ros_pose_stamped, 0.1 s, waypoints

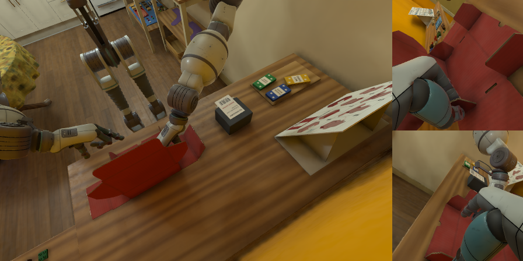R 486 -178 127, 1 9 -100, 8 99 9, 85, tips 21 -14 152, 21 129 153, 9 55 96. L 637 38 38, 38 1 -93, -4 100 -1, 0, tips 21 -50 153, 25 -67 155, 9 -56 79. Base. Camera 952 35 688, -49 18 -85, 50 86 -11
right_pose: {position: {x: 0.4860, y: -0.1776, z: 0.1271}, orientation: {x: 0.038, y: 0.998, z: 0.046, w: 0.003}}
right_gripper: {position: 0.0854}
right_thumb: {thumb_x: 0.0213, thumb_y: -0.0137, thumb_z: 0.1519}
right_index: {index_x: 0.0214, index_y: 0.1295, index_z: 0.1527}
right_middle: {middle_x: 0.0085, middle_y: 0.0548, middle_z: 0.0959}
left_pose: {position: {x: 0.6372, y: 0.0378, z: 0.0381}, orientation: {x: -0.022, y: 0.981, z: 0.001, w: 0.193}}
left_gripper: {position: 0.0000}
left_thumb: {thumb_x: 0.0208, thumb_y: -0.0503, thumb_z: 0.1525}
left_index: {index_x: 0.0253, index_y: -0.0672, index_z: 0.1547}
left_middle: {middle_x: 0.0087, middle_y: -0.0562, middle_z: 0.0788}
base: {forward: 0.0000, left: 0.0000, turn_left: 0.000}

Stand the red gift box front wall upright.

right_pose: {position: {x: 0.4862, y: -0.1778, z: 0.1213}, orientation: {x: 0.038, y: 0.998, z: 0.046, w: 0.002}}
right_gripper: {position: 0.0673}
right_thumb: {thumb_x: 0.0213, thumb_y: 0.0000, thumb_z: 0.1527}
right_index: {index_x: 0.0215, index_y: 0.1171, index_z: 0.1546}
right_middle: {middle_x: 0.0083, middle_y: 0.0544, middle_z: 0.0934}
left_pose: {position: {x: 0.6365, y: 0.0384, z: 0.0316}, orientation: {x: -0.025, y: 0.982, z: 0.001, w: 0.188}}
left_thumb: {thumb_x: 0.0295, thumb_y: -0.0682, thumb_z: 0.1457}
left_index: {index_x: 0.0275, index_y: -0.0503, index_z: 0.1481}
left_middle: {middle_x: 0.0087, middle_y: -0.0553, middle_z: 0.0787}
base: {forward: -0.0001, left: 0.0001, turn_left: 0.000}
